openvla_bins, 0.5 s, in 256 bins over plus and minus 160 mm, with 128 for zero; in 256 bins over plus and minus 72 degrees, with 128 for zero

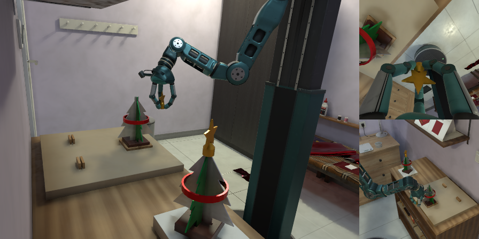R -72 -59 1041, -4 96 29, 72 -17 67, 17, tips 0 -17 151, 14 8 151, -15 8 151. Base. Camera 402, 7 -95 -29

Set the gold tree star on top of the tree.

104 99 79 129 95 119 4 128 128 128 127 129 128 128 128 128 128 128 128
